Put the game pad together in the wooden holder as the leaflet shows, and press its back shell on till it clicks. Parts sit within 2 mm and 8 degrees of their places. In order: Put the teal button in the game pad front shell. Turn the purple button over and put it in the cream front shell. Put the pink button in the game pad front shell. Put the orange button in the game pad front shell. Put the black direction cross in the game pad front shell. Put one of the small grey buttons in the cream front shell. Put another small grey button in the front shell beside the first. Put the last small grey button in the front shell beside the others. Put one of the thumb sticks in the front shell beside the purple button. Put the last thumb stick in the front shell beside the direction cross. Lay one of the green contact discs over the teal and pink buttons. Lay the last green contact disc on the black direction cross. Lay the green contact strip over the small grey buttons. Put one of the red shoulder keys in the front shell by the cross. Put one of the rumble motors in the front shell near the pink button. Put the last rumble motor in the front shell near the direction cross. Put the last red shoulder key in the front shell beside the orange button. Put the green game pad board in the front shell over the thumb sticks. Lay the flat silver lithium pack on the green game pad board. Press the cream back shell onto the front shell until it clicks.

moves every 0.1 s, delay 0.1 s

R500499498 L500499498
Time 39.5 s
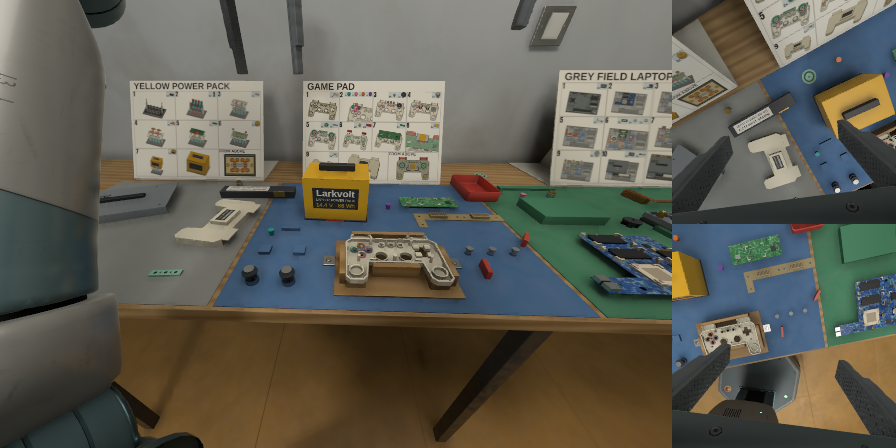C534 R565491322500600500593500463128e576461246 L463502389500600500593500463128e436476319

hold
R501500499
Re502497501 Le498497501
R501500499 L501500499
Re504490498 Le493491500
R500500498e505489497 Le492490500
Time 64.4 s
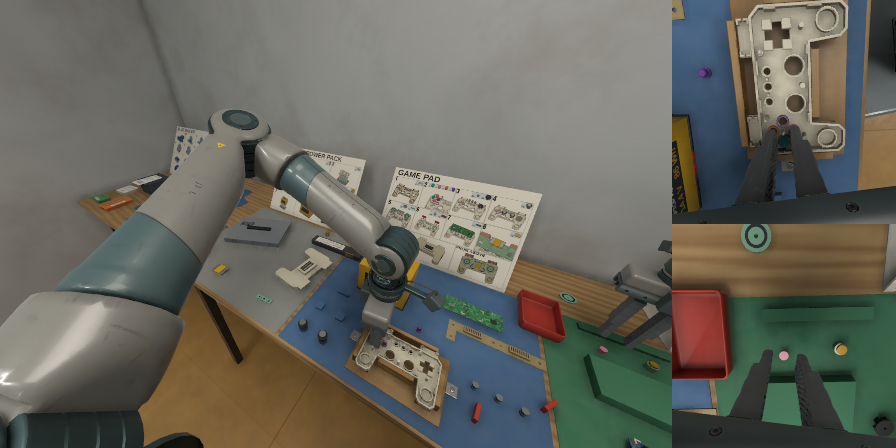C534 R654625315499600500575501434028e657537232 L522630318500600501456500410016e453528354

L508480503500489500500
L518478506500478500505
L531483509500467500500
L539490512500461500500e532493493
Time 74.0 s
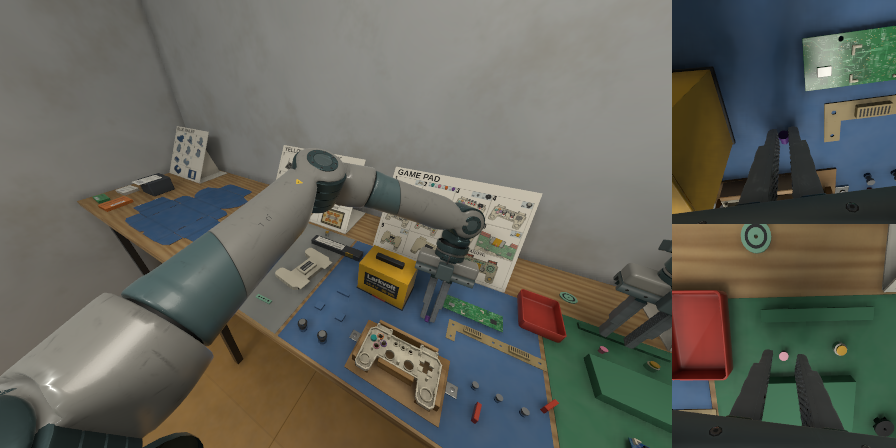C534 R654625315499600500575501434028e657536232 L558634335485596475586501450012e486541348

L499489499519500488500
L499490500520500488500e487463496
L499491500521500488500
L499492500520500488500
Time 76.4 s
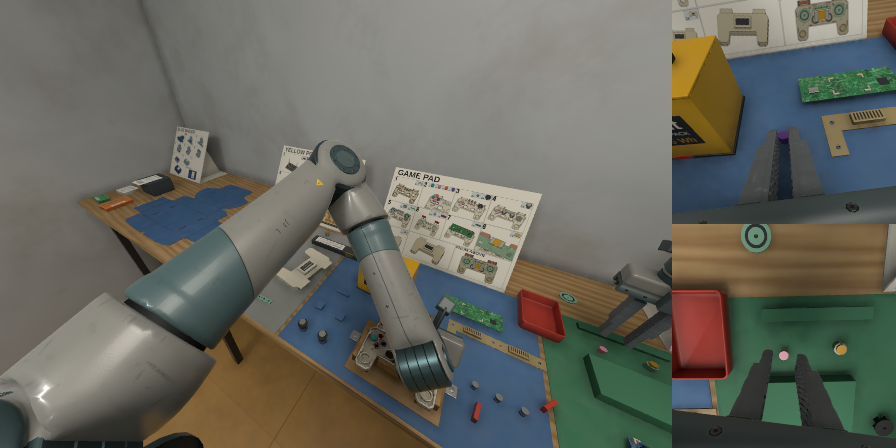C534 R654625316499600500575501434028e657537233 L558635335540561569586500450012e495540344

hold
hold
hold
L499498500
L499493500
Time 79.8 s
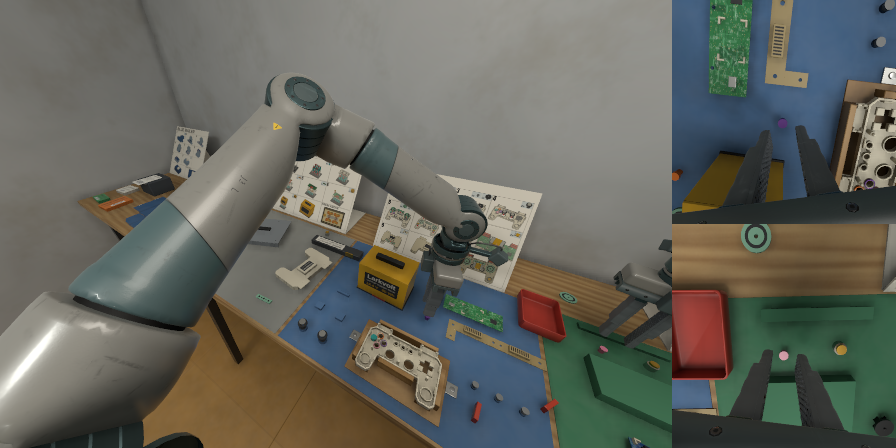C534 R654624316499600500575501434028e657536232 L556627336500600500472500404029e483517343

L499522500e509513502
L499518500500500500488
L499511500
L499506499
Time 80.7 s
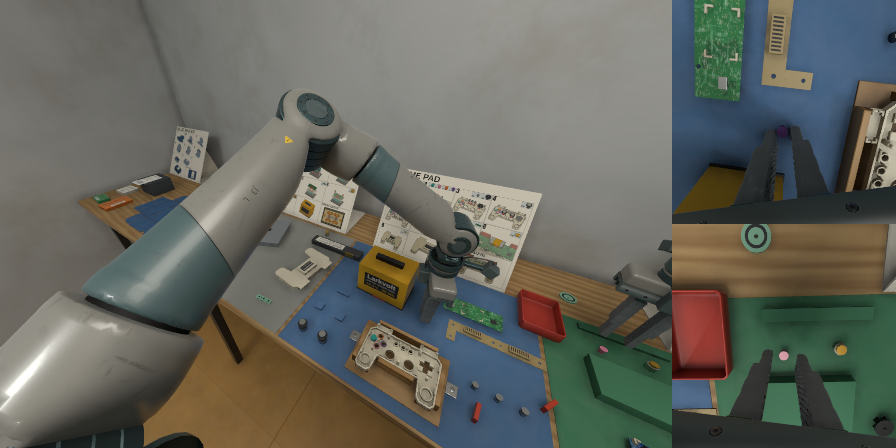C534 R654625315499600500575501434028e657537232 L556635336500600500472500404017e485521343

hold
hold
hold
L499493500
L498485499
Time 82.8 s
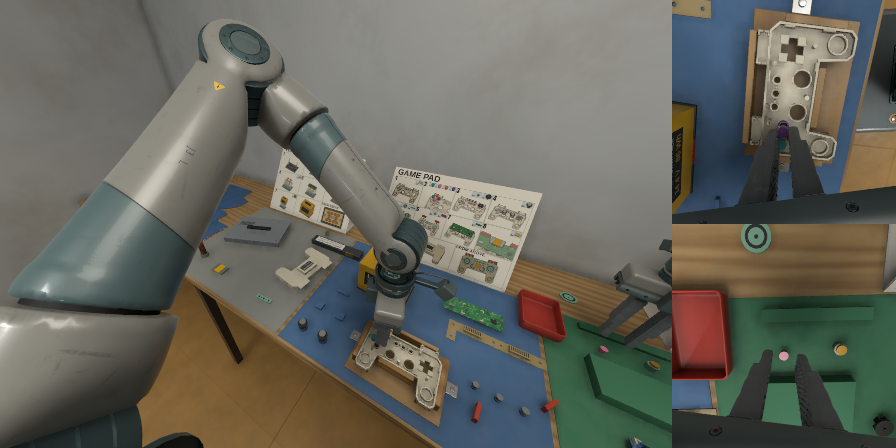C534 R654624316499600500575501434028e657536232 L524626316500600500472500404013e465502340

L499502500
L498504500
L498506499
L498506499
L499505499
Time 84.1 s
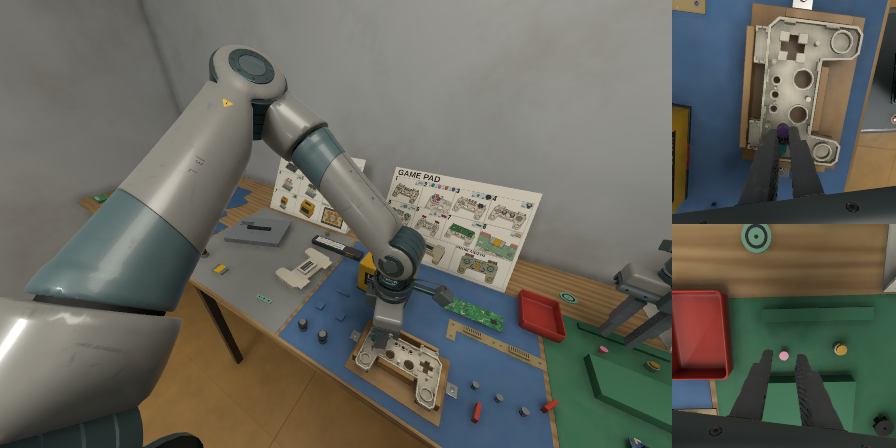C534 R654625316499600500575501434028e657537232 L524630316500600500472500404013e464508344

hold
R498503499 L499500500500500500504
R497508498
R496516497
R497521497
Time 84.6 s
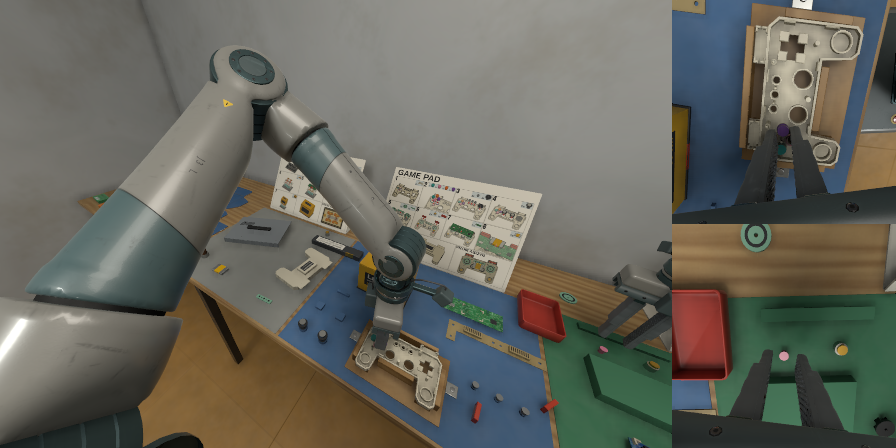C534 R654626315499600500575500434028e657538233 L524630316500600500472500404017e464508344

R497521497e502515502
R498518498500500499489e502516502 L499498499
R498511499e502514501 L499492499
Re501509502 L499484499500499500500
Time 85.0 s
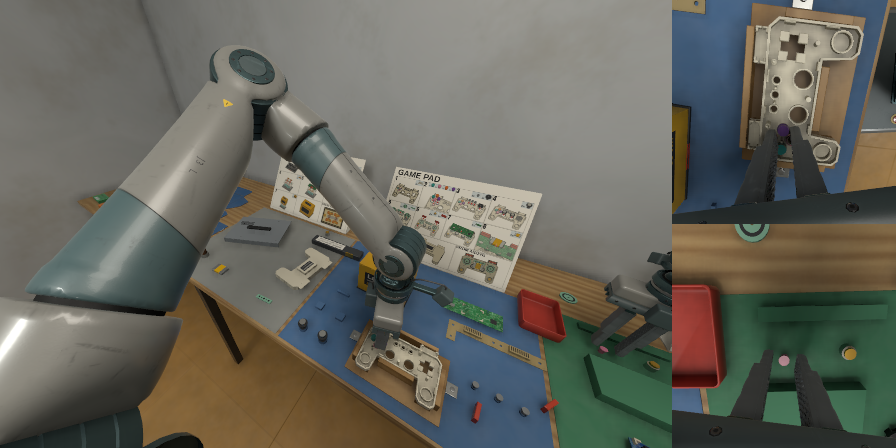C534 R653634315500600500575500434017e658542233 L524629316500600500472500404017e464508344

R499501499 L499469501500494500500
R499499499500500500493 L501456504500487500503
L505446512500481500500
R499499499 L510443521500479500504e480475486
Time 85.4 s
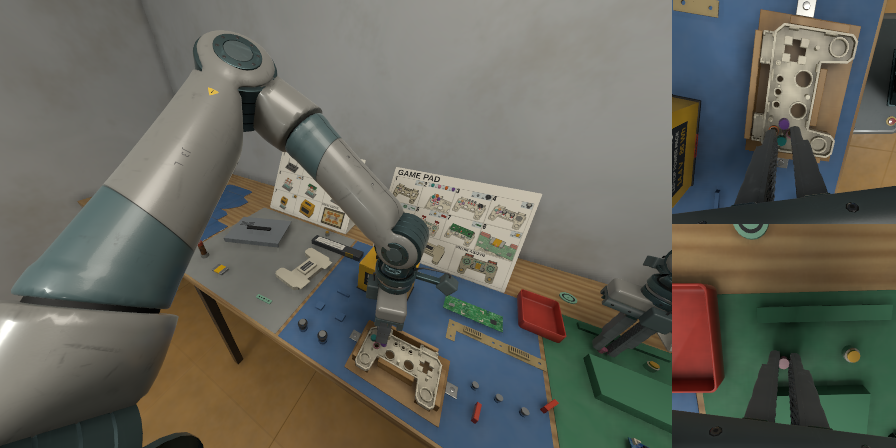C534 R653635315500600500575500434013e658543233 L524619317500600500481500402020e459501341

L516451534500477500500e487483490
L521462546500477500503e497493495
R499499500 L526478555500477500500e507505503
L528489560500477500500e516512506
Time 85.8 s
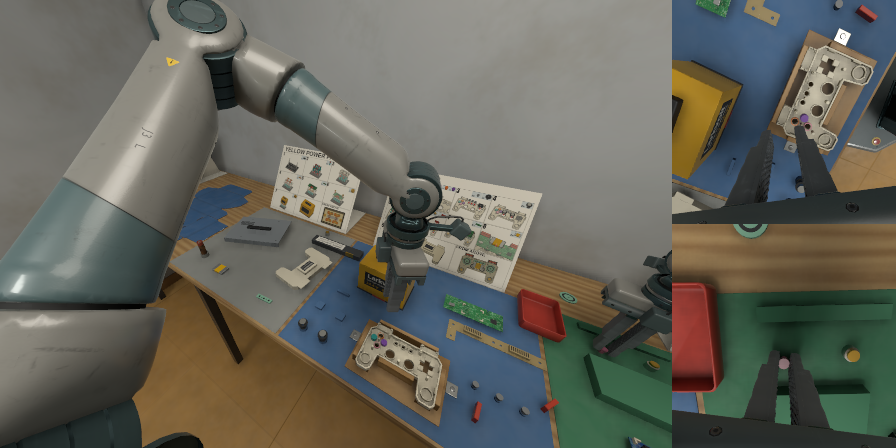C534 R653634315500600500575500434013e658543233 L530603329500600500507500400027e456497339

L529497561501477500500e522517508
R499498499 L529499562501477500500e526519508
R499491499 L529500561501477499500e530522508
R498482499 L529500562501476499503e533524507
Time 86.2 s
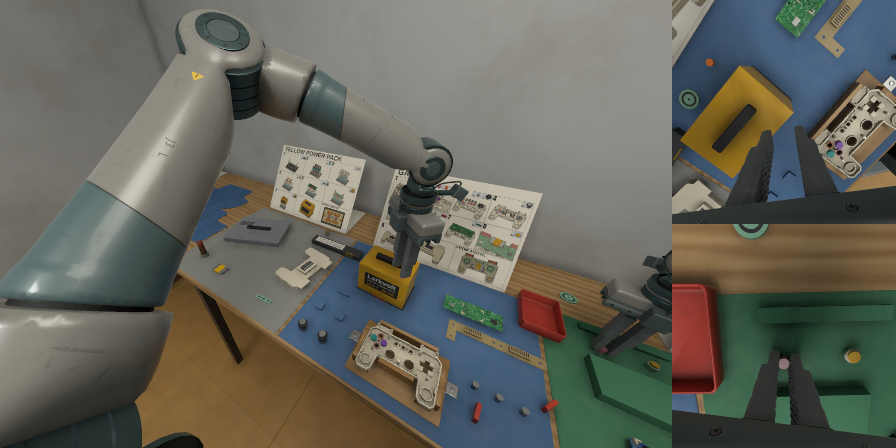C534 R653635314500600500575500434013e658543232 L540602350499600499534499406027e463502341

R493467500 L529502562502476499500e534533510
R486455500 L529506561502477500500e535542512
R470452500 L524520553502478500500e535545512
R454457500 L519535542501481500500e533545509
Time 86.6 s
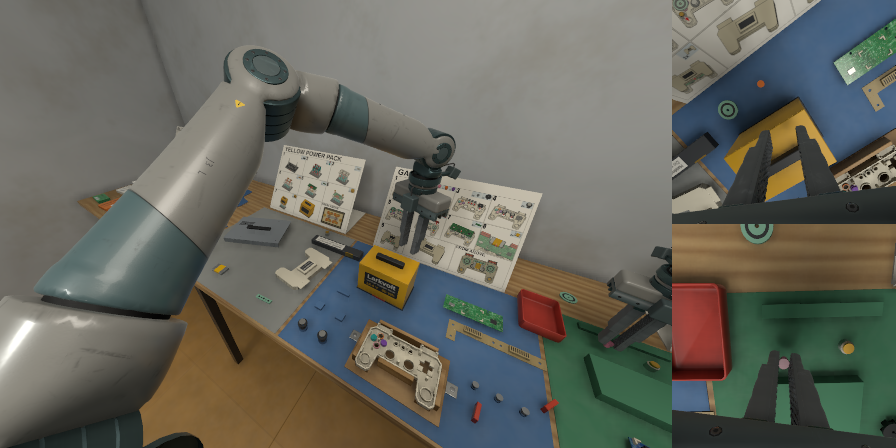C534 R651624315500600500575500434013e658538231 L550603371499600499558500419030e474514344

R440471499500500500500 L511547526501487499500e525540508
R433483499e491484517 L505551513e514539510
R429493499e490486523 L501544504e504535510
R427497500e488487529 L499532500e501528509
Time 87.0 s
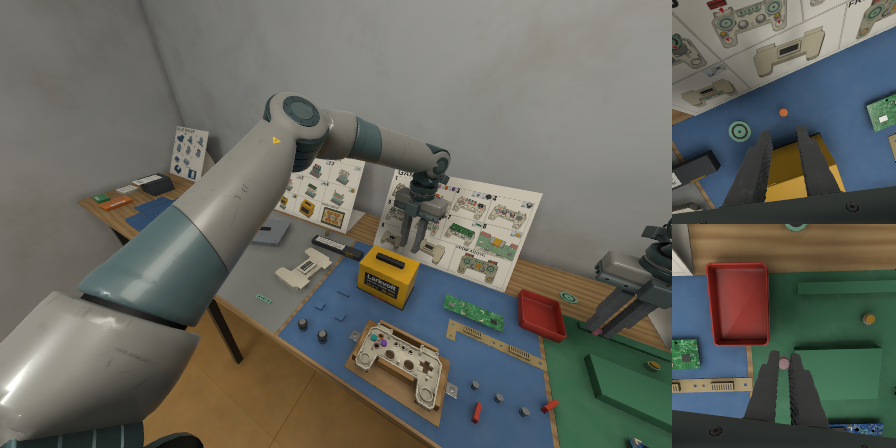C534 R632615315501600501575500434013e655532235 L554618380500600499569500428030e479527347

R426499500e486489533 L499518499e501518505
R426499500e484489536 L499508499501500500500e502510502
R427499499e481489539
R427499499e478488541
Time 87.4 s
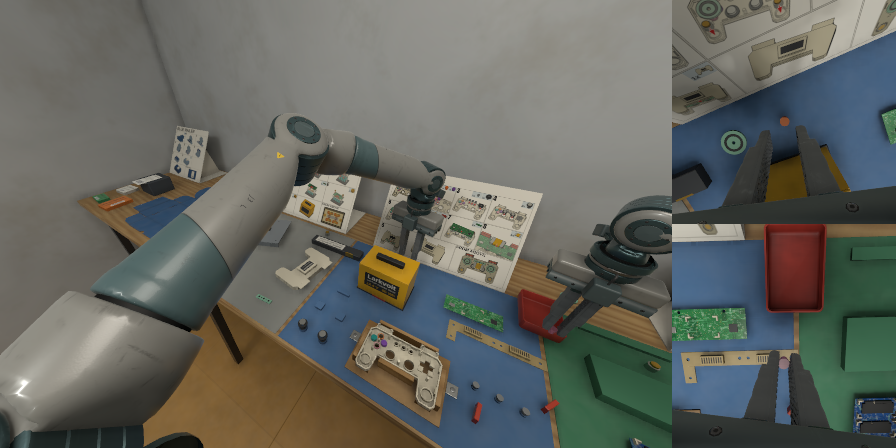C534 R604614315501600500575500434013e650527246 L555624379500600500569500428030e479530348

R427499500e475488543
R427499500e471489546
R427499500e467489547
R427499499e463490548
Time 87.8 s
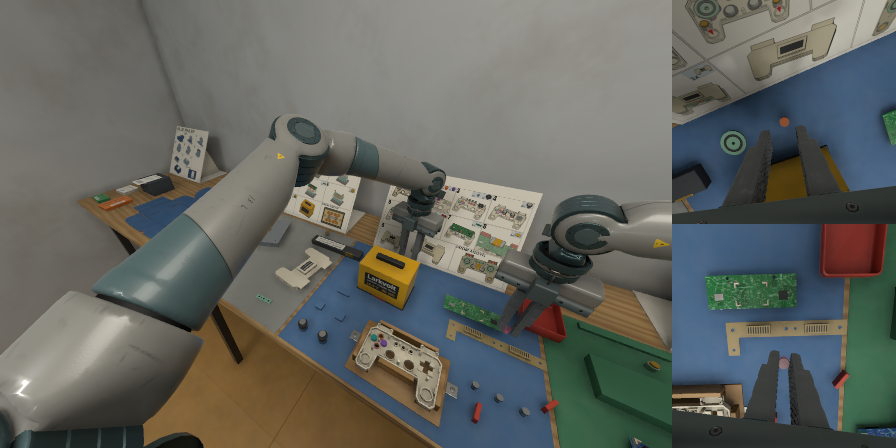C534 R580614315501600500575500434013e641522261 L555624379500600500569500428030e479530348

R427500499e460491548
R427499500e456492548
R427499500e453492546
R427499500e449494545
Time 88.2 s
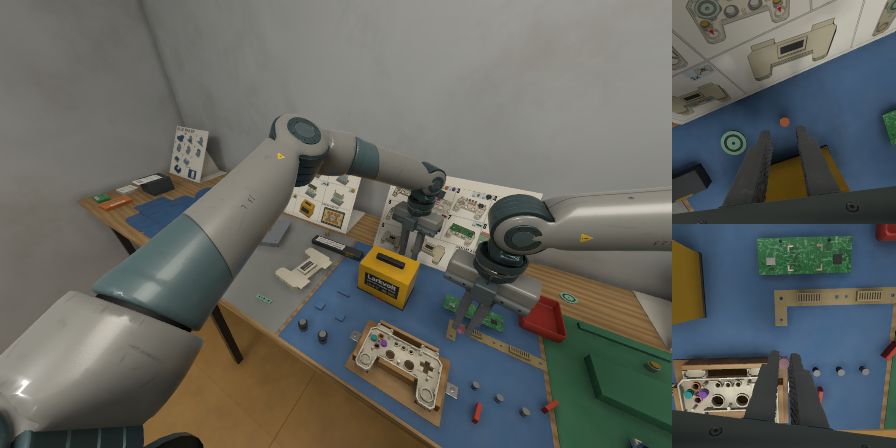C534 R559615315501600500575500434013e626518277 L555624379500600500569500428030e480530348

R427501499e446496543
R428504499e444499541
R433512499e446505538
R442520500e451512534
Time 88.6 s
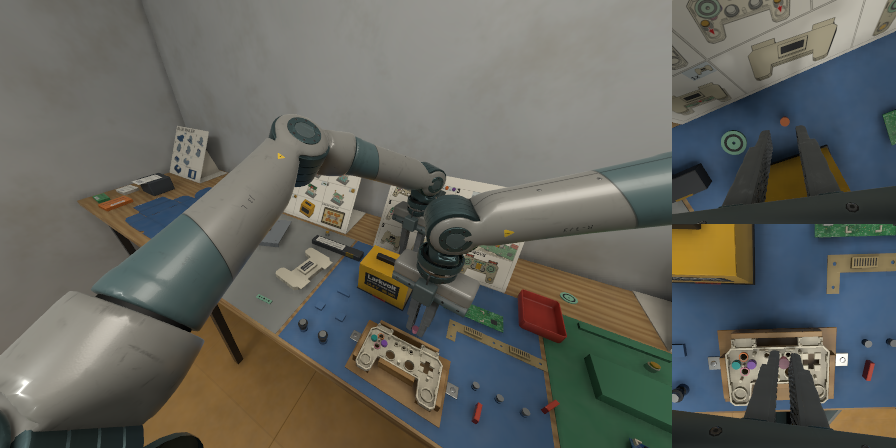C534 R535615315501600500575499434013e607517291 L555624379500600500569500428030e480530348

R460525499e465517526
R478526499e481518517
R492519499
R498512499
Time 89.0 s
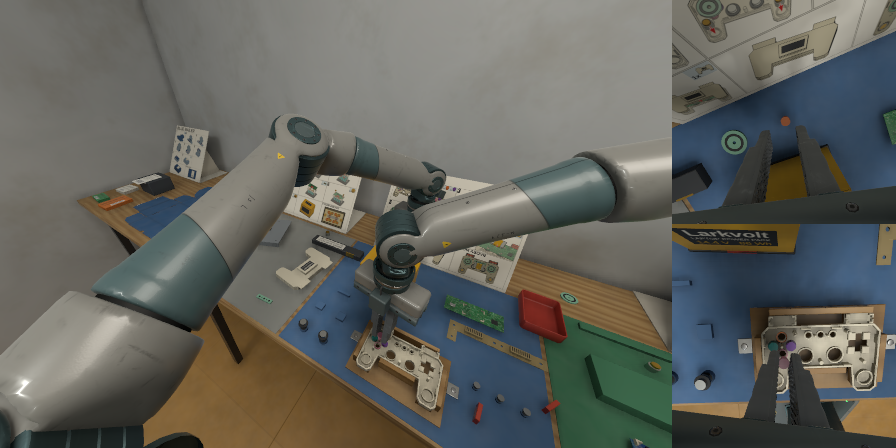C534 R522623315501600500575499434013e597521298 L555624379500600500569500428030e480530348

hold
hold
hold
hold
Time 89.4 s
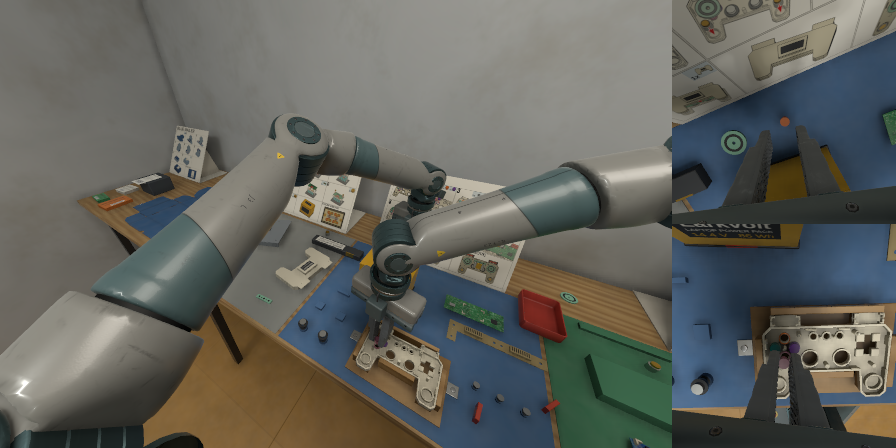C534 R522626315500600500575500434013e597522298 L555624379500600500569500428030e480530348

hold
hold
R501499499
hold
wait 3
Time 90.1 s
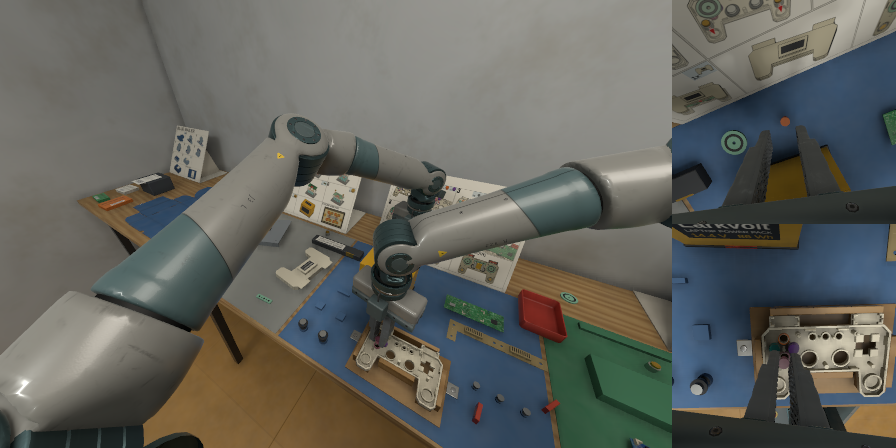C534 R522625315500600500575500434013e597522298 L555624379500600500569500428030e480530348

R500501498
R500503498
R500505497
R500506498
R500506499
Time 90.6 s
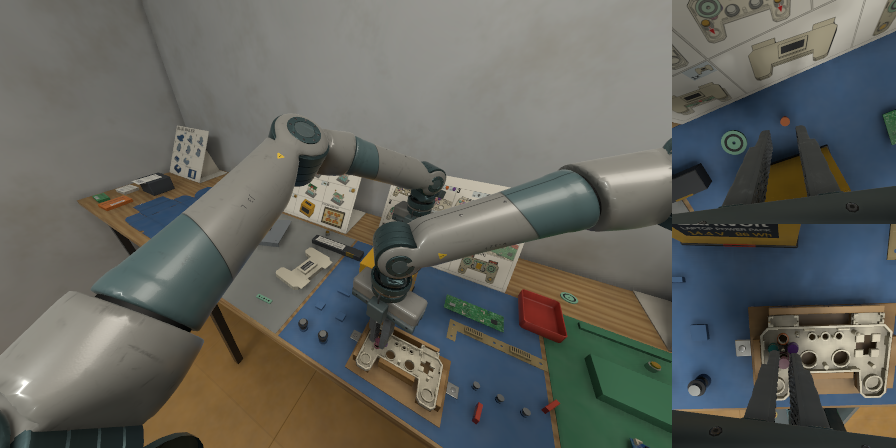C534 R522627314500600500575500434013e597523299 L555624379500600500569500428030e480530348

R500505499
R500504499
R499504499
hold
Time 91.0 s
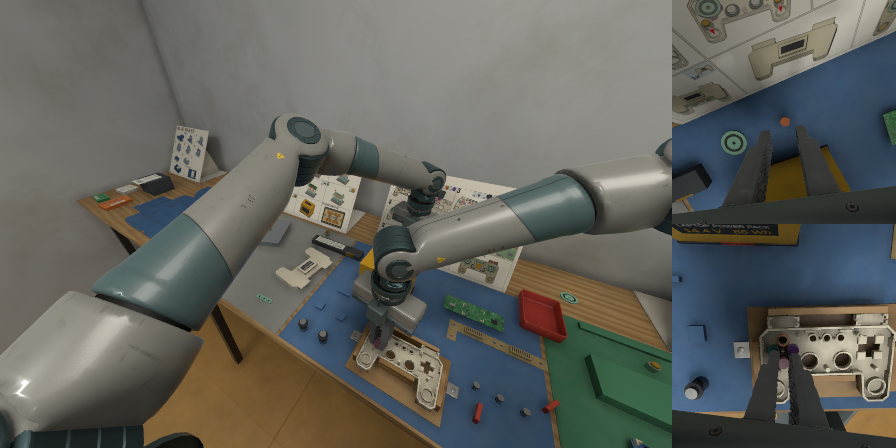C534 R522629315500600500575500434013e597524299 L555624379500600500569500428030e480530348

R500502499
R500500499
hold
hold
R500499499500500500504 L500503498
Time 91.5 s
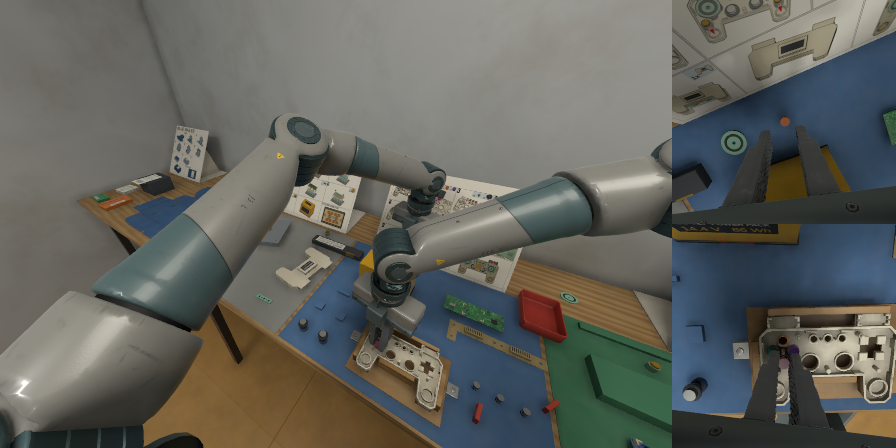C534 R522629315500600500575500434013e597525299 L555624379500600500569500428030e480530348

L501508498
L501517498
L501522498
L500523498
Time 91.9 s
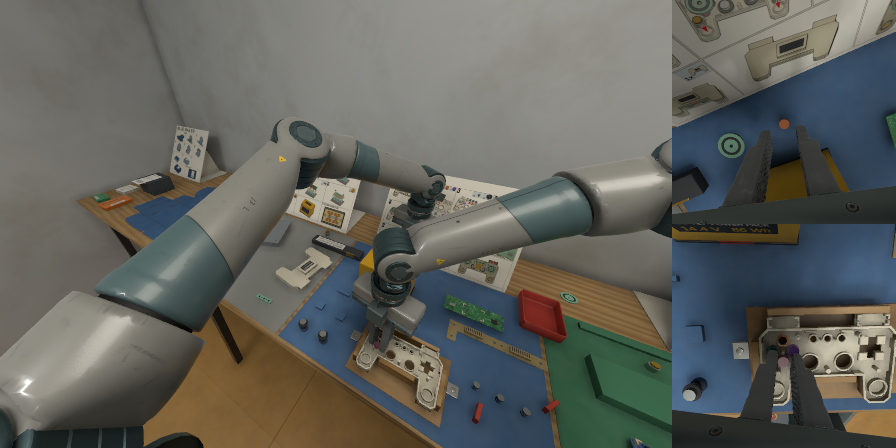C534 R522629315500600500575500434017e597525299 L555629379500600500569500428030e480533349

R499498499 L500518498500500500487
R499493499 L500511499
R501485498 L500506499
R508474496501503499500
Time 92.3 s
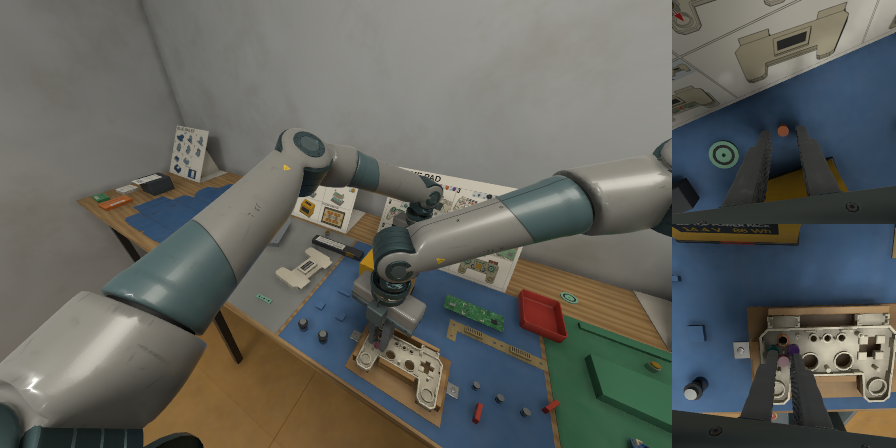C534 R523627314500600500575500434017e597524299 L555634379500600500569500428030e481537349

R519466493502507499500e517474481
R535467489503511498500
R549475484503513497509 L500499498501500500493
R560486481502514497500
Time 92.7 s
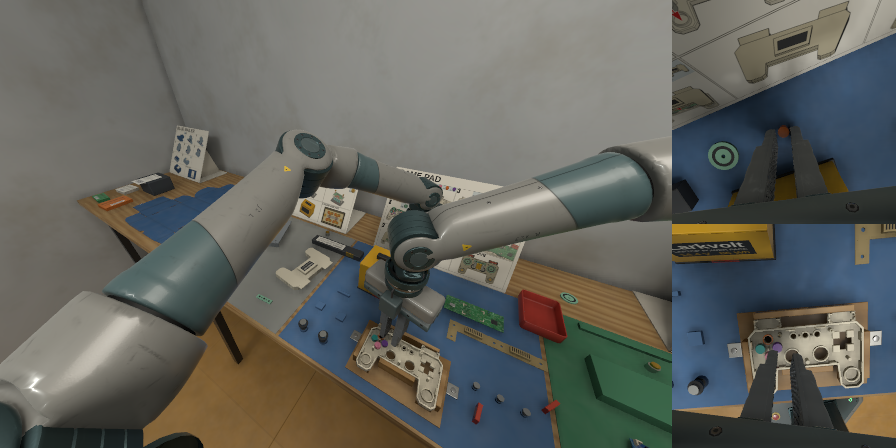C534 R532618312502600503568501427022e605515291 L556634379500600500569500428012e481537349

R564493480502514497510e548491461 L500500499
R565497479502514496500e547495460
R565499478502514496506e545495457
R564499478502514495500
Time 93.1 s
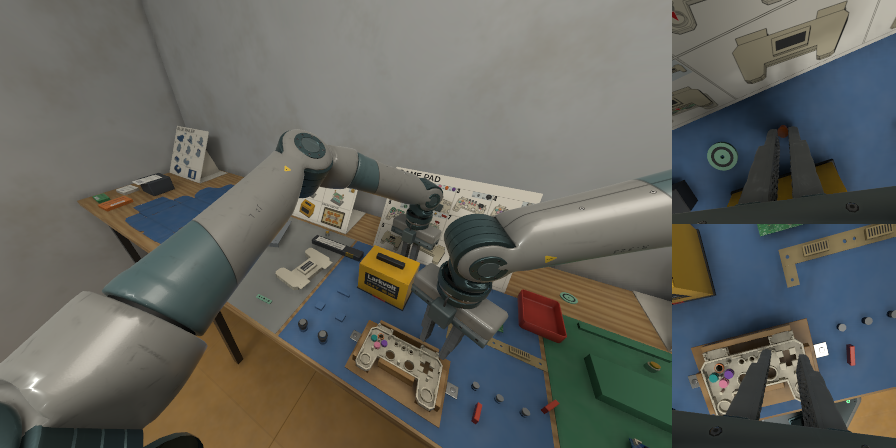C534 R557616304507600505554501416038e622512277 L555635379500600500569501428012e481537349

R565499478502514496506 L499497499
R565499479502514495500e542504451 L499491499
R565499479501514496507e540506448 L499482499e501492498
R564499478501514495500e536507447 L499467499e499482497
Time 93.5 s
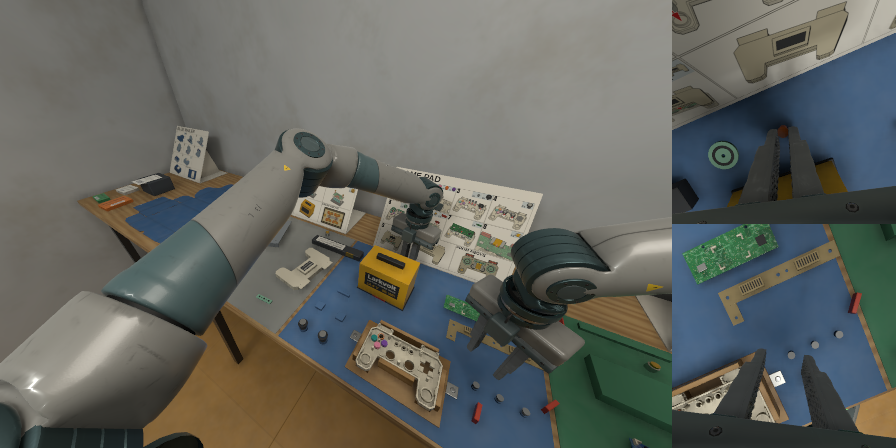C534 R576616298511599506541501409051e637513260 L555633379500600501569501428012e481535349

R564499478501514495506 L498453498e498475494
R564499478501514495500e538525444 L497441496e494469493
R564498478501514495503e536531442 L495435490e491465492
R565499479501514495500e535540442 L489438479e483461491
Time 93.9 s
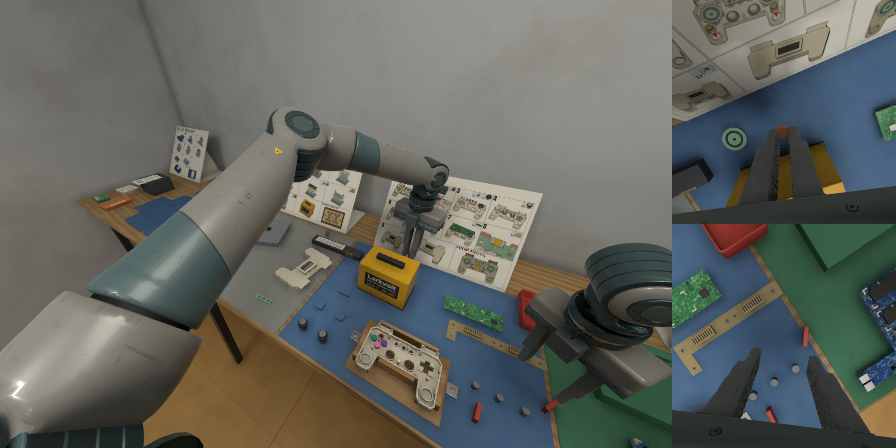C534 R598616291516599505526501403060e650520240 L555615378500600501569501428012e478525347

R565499478501514494500e528536442 L481446466e475459491
R565499478500514494500 L474461453e468461492
R564498478500514494500e518534446 L469475444499500500500e466465492
R565498478500514495500 L466488439e467470492
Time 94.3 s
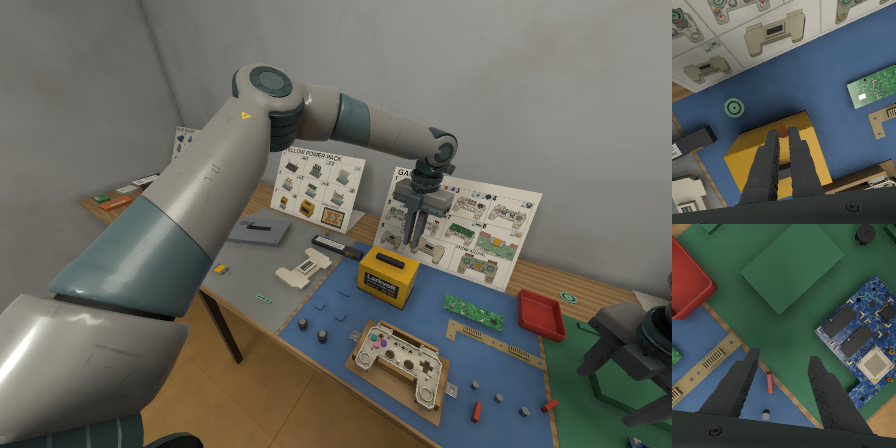C534 R620616284522597503510501400060e658531219 L548600365500600501569501428012e468510344

R566499478500514495500 L465496437e469473492
R566499478500514494500 L465500436e473476491
R565498478499514494500 L465501436e476478490
R564500478499514494500 L465504437e480480490
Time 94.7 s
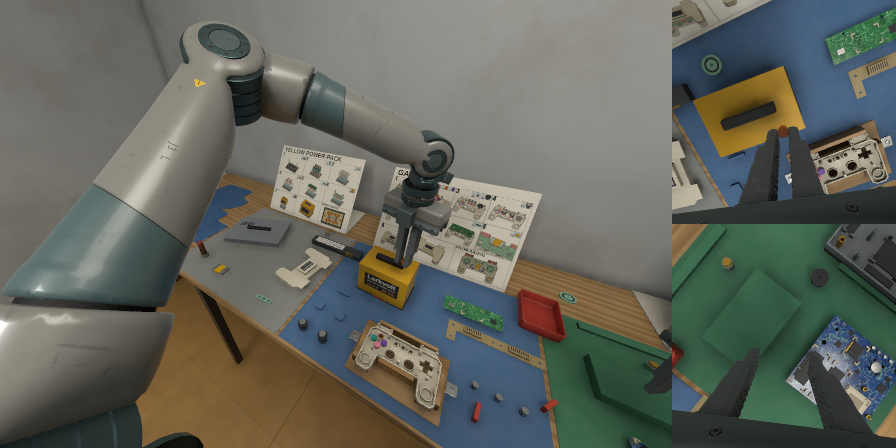C534 R642616277527596499493500400060e661540202 L537599344500600501569501428012e457500341

R564502479499514495500 L466510438e485484491
R558510480499513495500 L469523443e495491495
R550517483499512495500 L473538451e506501500
R533520489499509496500e501516494 L480550465e517512506
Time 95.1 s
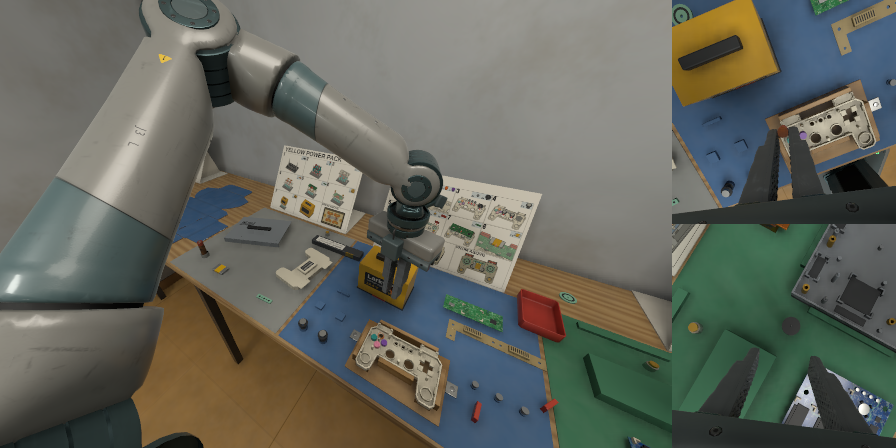C534 R662619270530595493478500402060e661546193 L527606325500600501569501428012e454495338

R518518494499506497500 L486556477e523520510
R507512498 L492549488
R502504499500501498500 L496538493
L498522497
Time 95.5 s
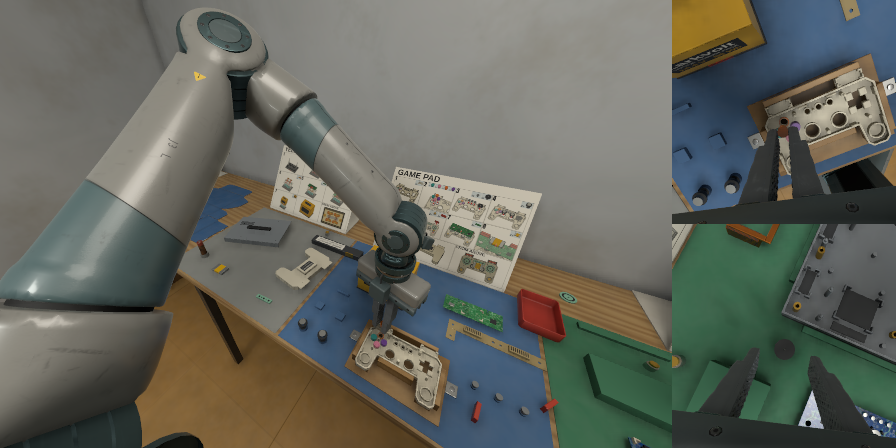C534 R667625269532594490473500404060e661549192 L524623319500600500569500428012e461501341

R498498499 L498512499
hold
R499499500
hold
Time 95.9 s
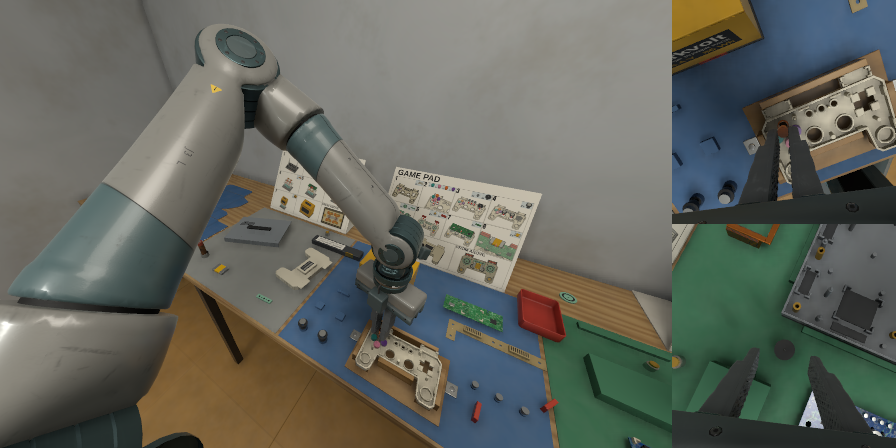C534 R667624269533594491473500404060e661550192 L523626319500600500569500428012e463503342

hold
hold
L499499499
hold
R498498500
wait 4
L499502500
L499504500
